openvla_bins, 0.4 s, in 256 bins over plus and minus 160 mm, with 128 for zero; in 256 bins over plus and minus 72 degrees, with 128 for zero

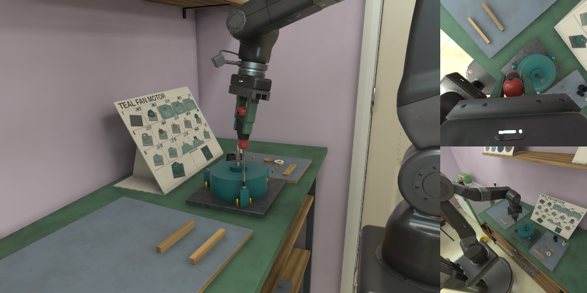R 55 -46 801, -15 97 21, -45 -25 86, 33. Base. Camera 403, -3 -96 -28

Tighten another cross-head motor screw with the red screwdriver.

128 128 130 130 212 153 53 128 128 128
